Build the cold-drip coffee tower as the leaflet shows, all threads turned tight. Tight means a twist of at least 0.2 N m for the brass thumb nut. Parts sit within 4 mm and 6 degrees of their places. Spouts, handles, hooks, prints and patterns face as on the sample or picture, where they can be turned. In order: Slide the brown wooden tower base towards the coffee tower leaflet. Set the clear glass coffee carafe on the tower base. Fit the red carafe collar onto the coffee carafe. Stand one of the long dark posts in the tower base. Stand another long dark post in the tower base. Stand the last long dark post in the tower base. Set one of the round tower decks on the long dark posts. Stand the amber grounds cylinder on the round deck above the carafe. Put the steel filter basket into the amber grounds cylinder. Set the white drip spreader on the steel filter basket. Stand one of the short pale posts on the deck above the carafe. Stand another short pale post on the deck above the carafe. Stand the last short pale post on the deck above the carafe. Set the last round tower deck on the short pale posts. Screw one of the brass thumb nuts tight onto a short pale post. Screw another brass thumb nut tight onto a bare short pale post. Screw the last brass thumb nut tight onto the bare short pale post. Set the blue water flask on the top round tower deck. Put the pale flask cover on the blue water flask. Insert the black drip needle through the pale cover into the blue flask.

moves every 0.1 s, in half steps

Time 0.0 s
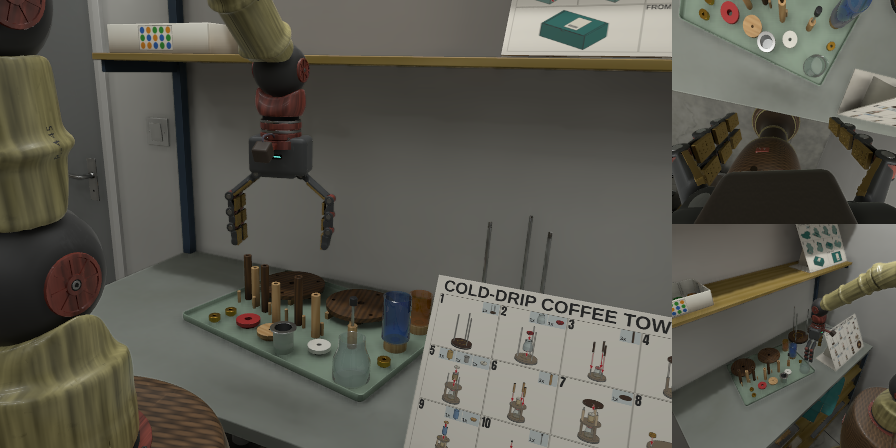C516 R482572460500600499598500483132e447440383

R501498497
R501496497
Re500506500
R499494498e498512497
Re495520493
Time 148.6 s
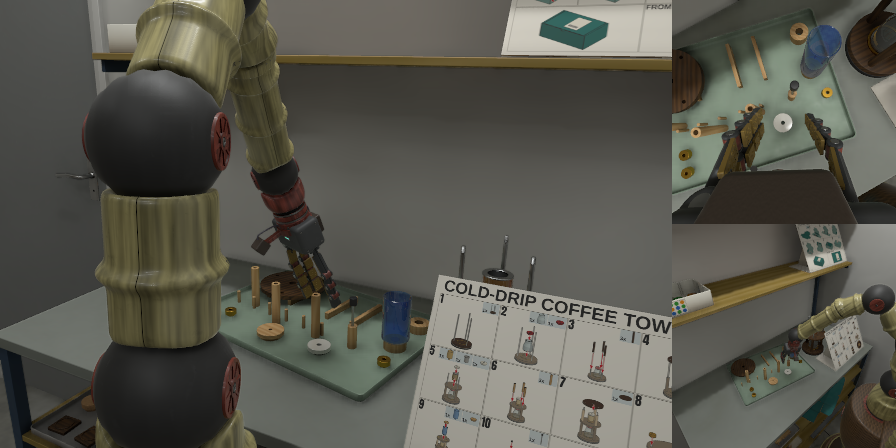C516 R497611501530592523562499421068e470477406

R499508498
hold
hold
R502496499
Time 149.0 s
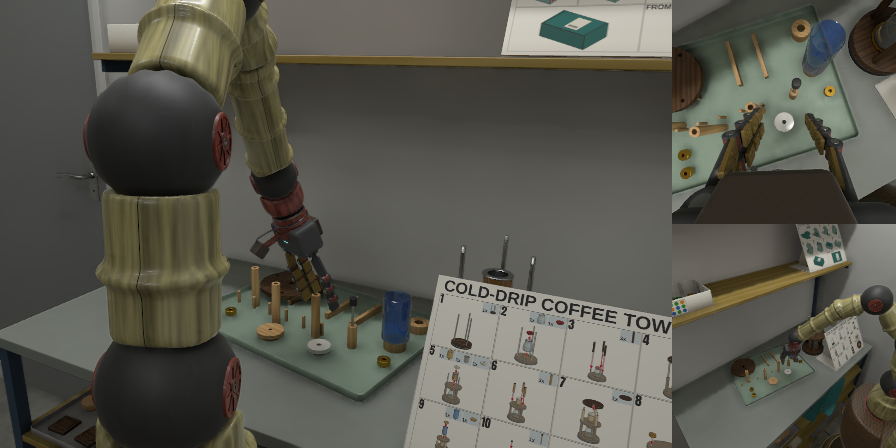C516 R497612502530593523562500421068e470478406

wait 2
R503498498
R505498497
R505498497
hold
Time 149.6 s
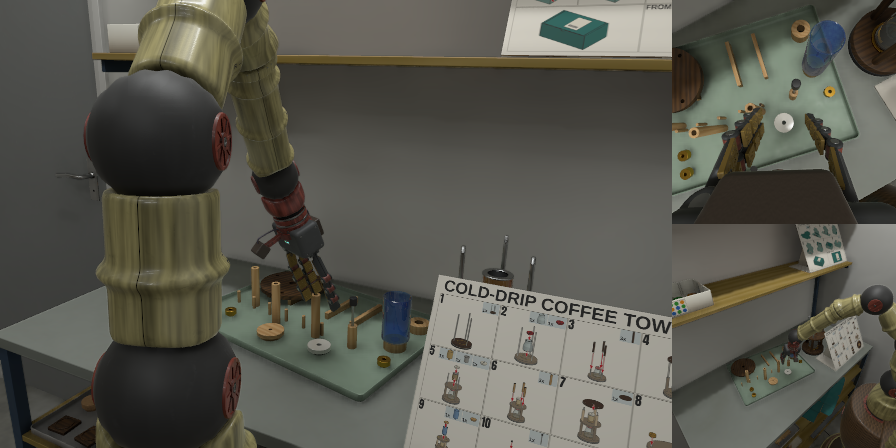C516 R497613502530593523562500421068e471478407

hold
hold
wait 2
R502508499500500500491
R502520499
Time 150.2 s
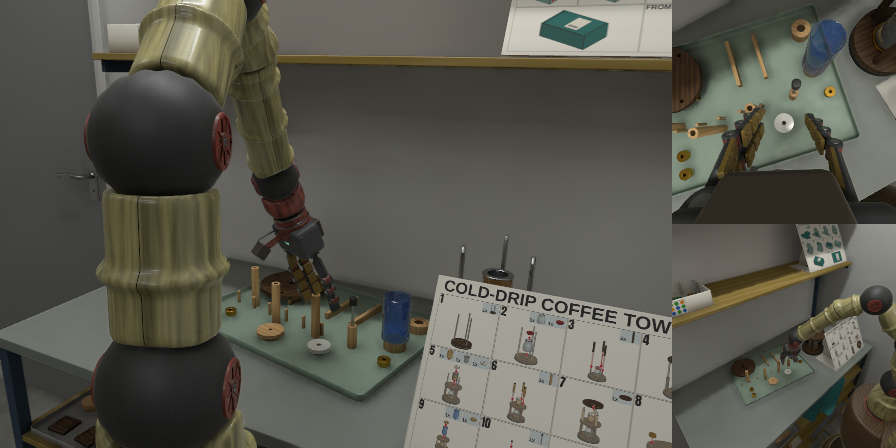C516 R497614502530593523562500421068e471478407

R501534497
R501540497
R501544497
R502544499
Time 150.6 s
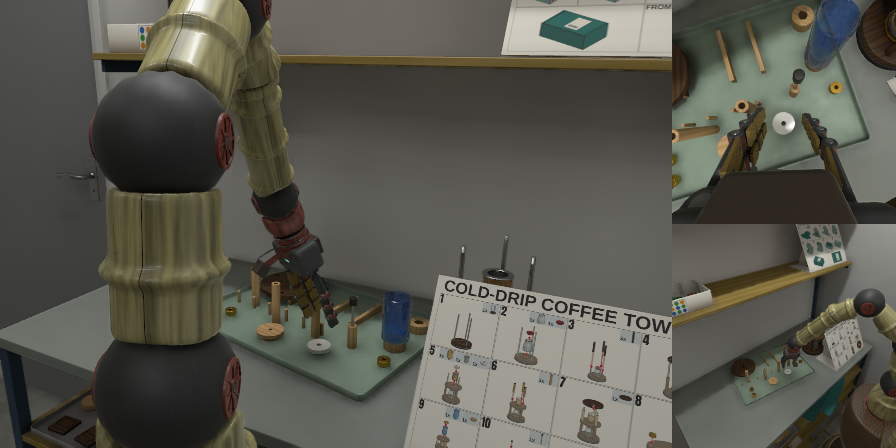C516 R497623502530593523562500421059e471482412

R500544500
R502544499
R501544497
R501538497
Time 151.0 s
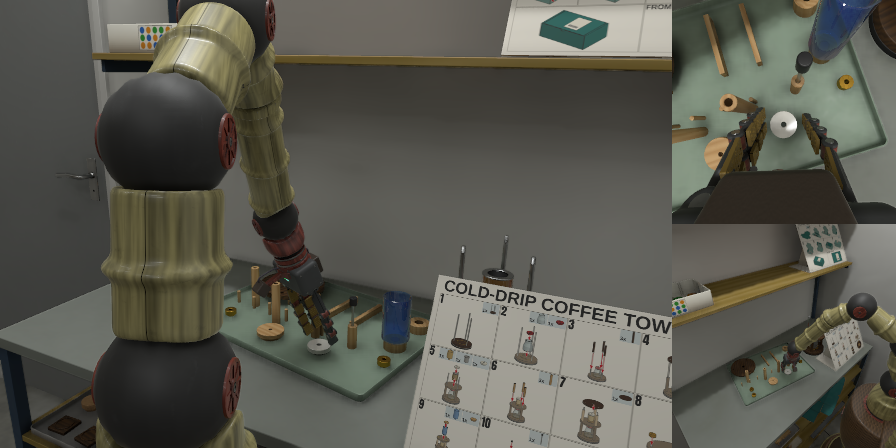C516 R497633502530593523562500421059e472487417

R502526499
R502518496
hold
R501500497
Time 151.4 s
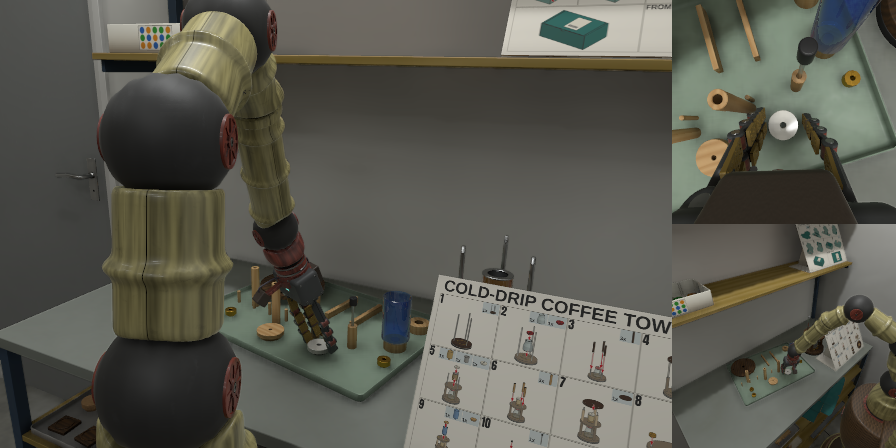C516 R497637502530593523562500421059e472490419

hold
hold
R502498499500500500481
hold
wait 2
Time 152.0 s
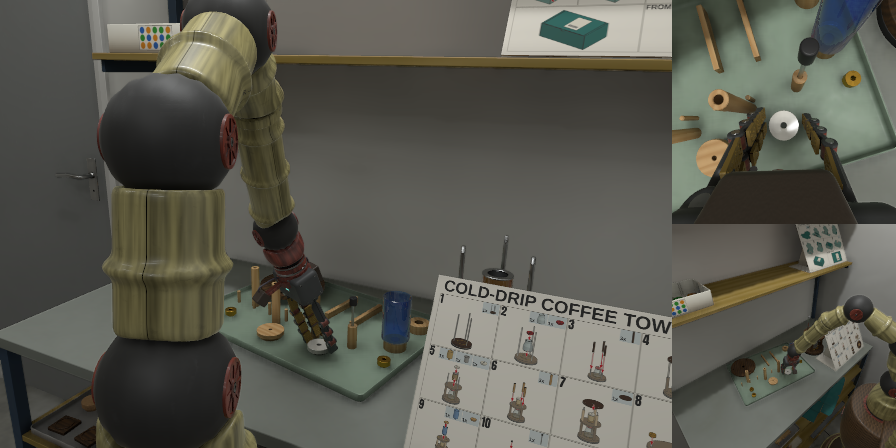C516 R497637502530593523562500421058e472490419

hold
hold
hold
hold
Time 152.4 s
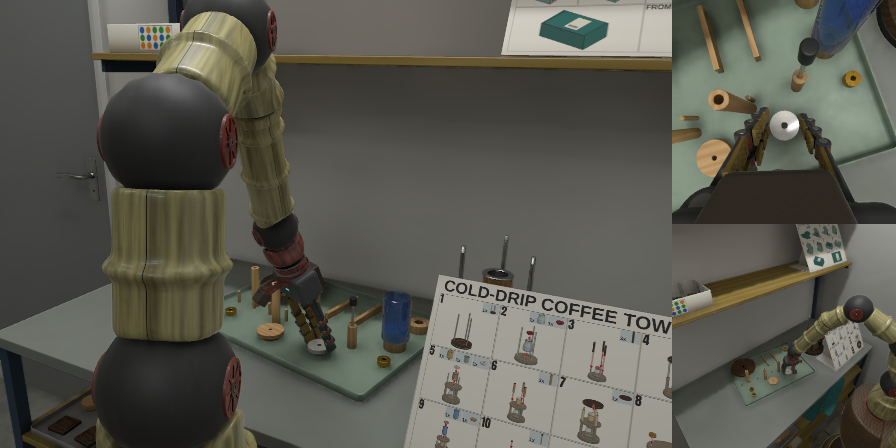C516 R497637502530593523562500421048e472490419

hold
R502496496500500500490
hold
hold
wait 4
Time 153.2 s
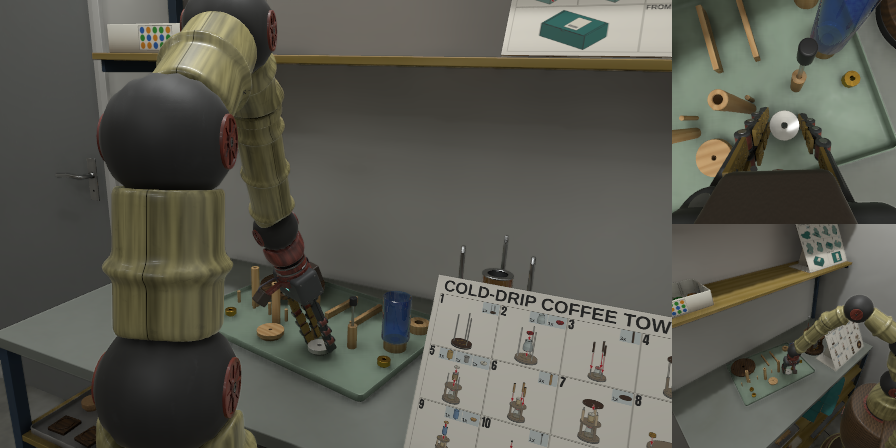C516 R497637502530593523562500421047e472490419

R502484499
R501466497
R506436491
R513414484
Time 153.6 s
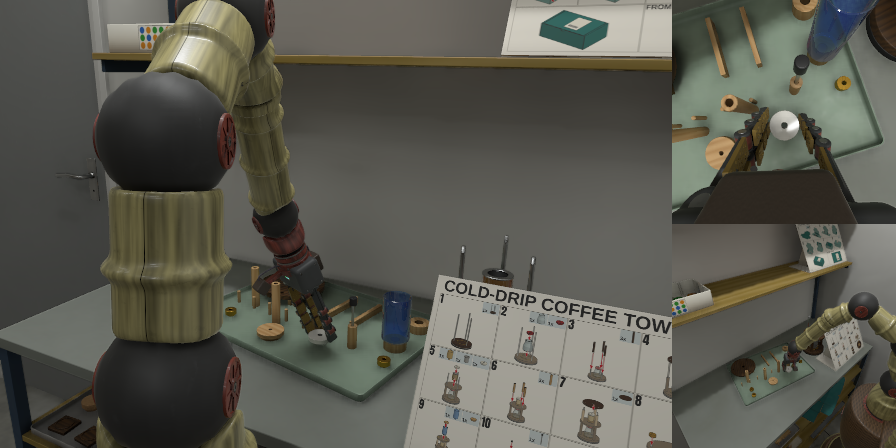C516 R498628501530592524562500421047e471486416

R529402475500502500500
R542404466500504500500
R556406462500506500500
R564410463501508497500
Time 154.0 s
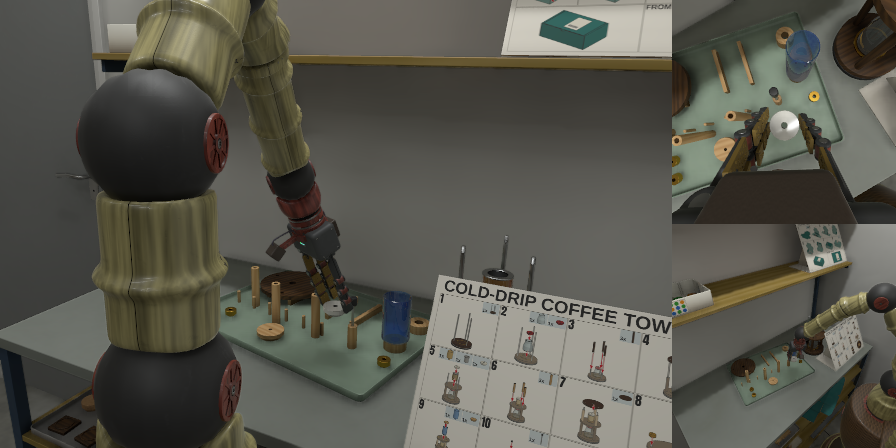C516 R507609495531592523560501420047e473476402

R568412465501508497500
R568412468499508496500
R570410474501508497500
R572410477501510497500
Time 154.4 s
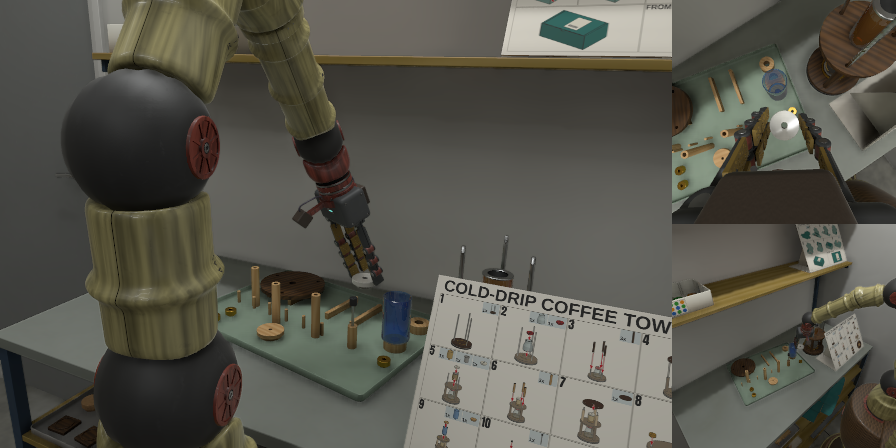C516 R521591489533592522555500417047e475470389

R575412478499510498500
R574412481499508498500
R577414481499508498500
R579418480499508498500
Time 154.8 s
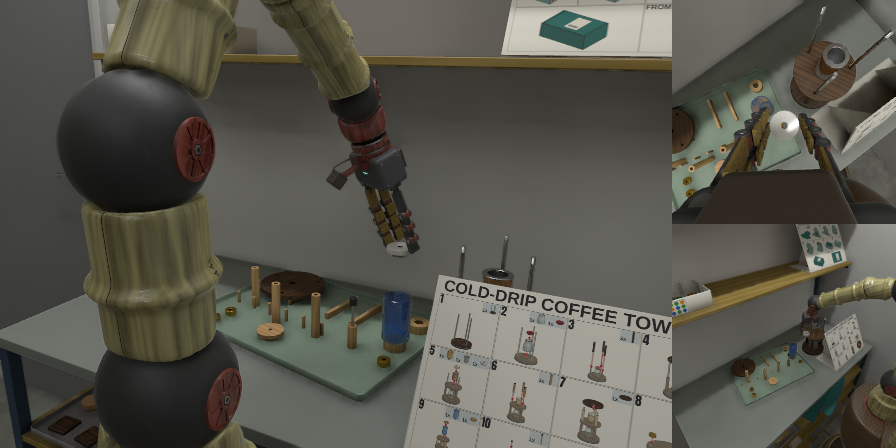C516 R536574486535592520550500413047e476466383

R584424481500508500500
R588430483500508500500
R594444482498510501500
R598462481497510499500
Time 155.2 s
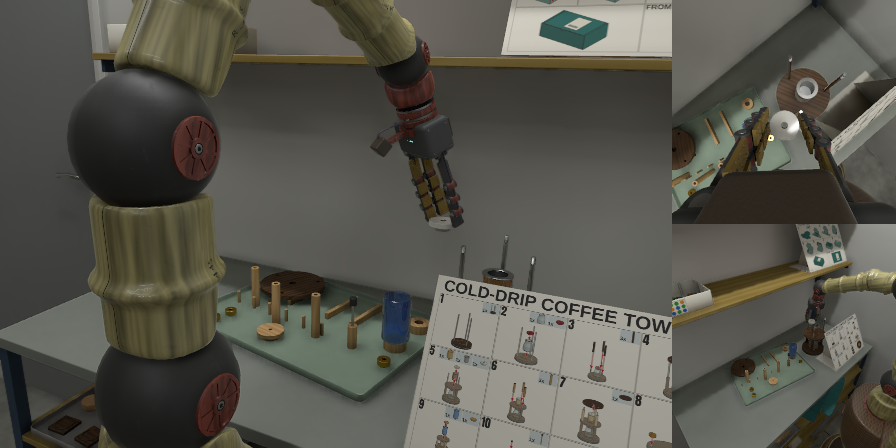C516 R555561482535592517545500411047e480466382

R600490483498508501500
R596516485500508500500
R582542485500506500500
R563558489499506498500
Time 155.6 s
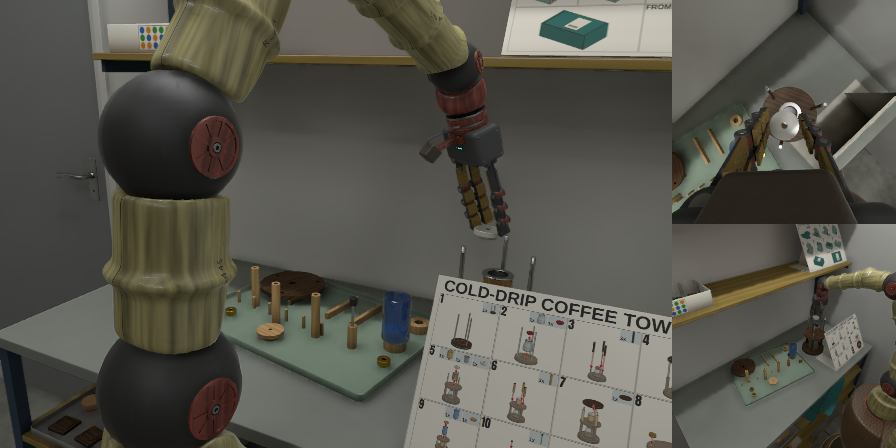C516 R574566480534593515540500408047e489468388

R540560492499504498500
R521554495
R505536497
R499522498
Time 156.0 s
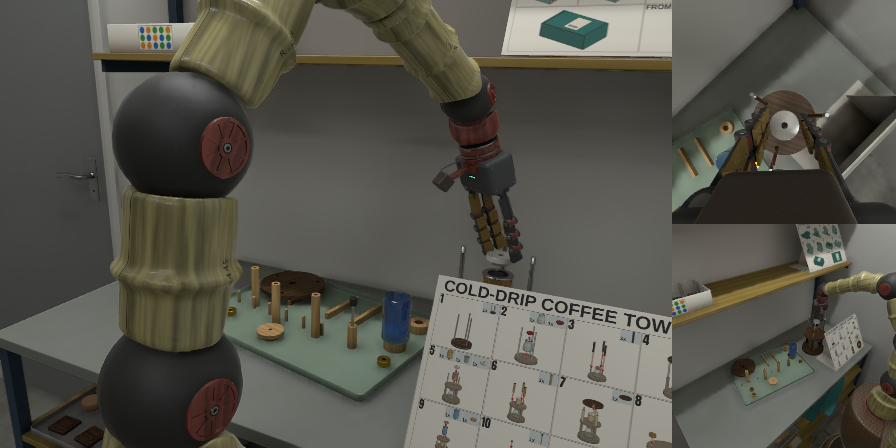C516 R579577479534593514539499408047e494471393

R497506499
hold
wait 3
R496496498
R493496497
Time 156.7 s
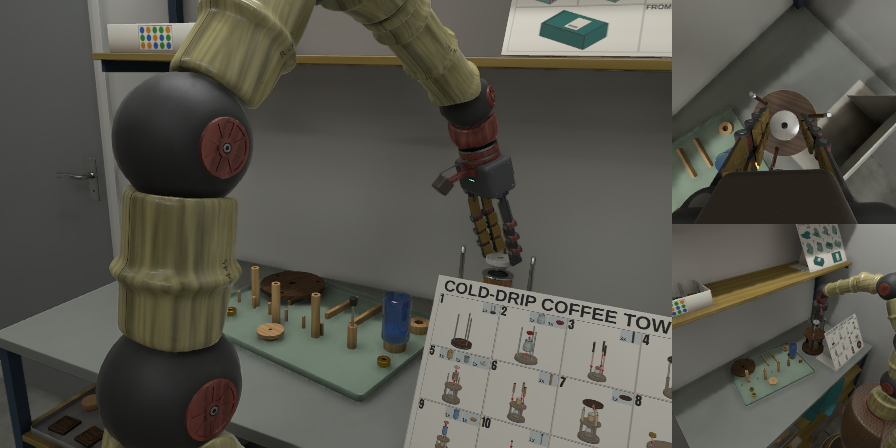C516 R579578479535593514539499408047e494472393

hold
hold
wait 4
R497500499
R497504499
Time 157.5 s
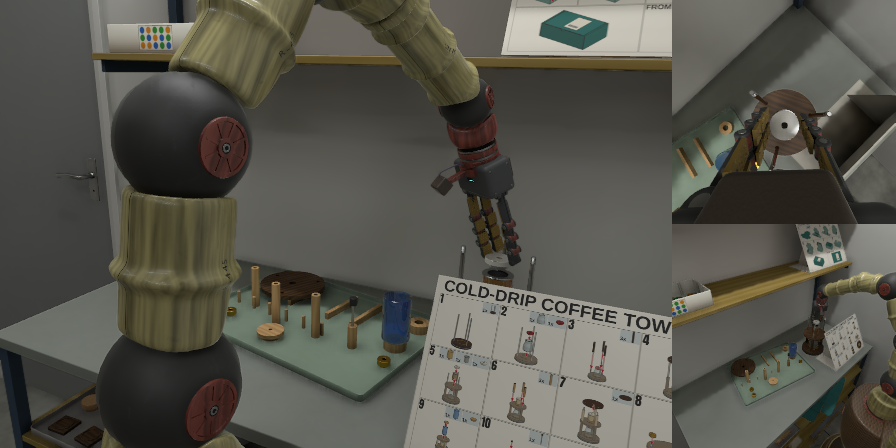C516 R579578479535593514539499408047e494472393

R499508498
R498506497
R498506497
R496506498
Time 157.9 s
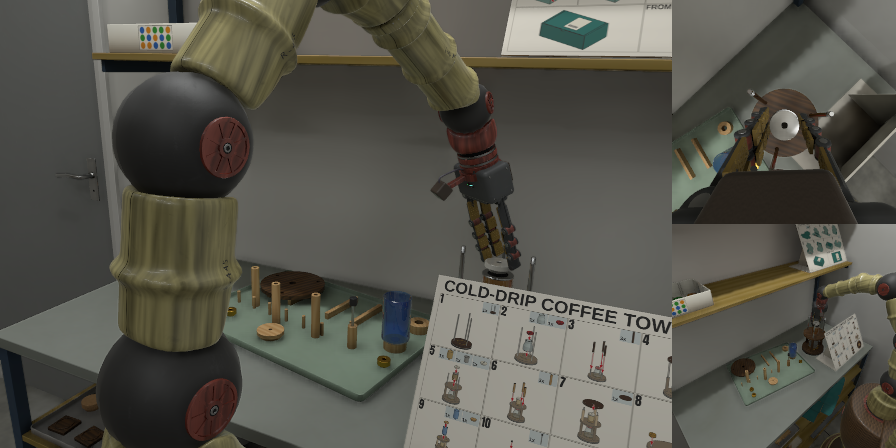C516 R579580479535593514539499408047e494472394

R497510499
R497512499
hold
R498500497
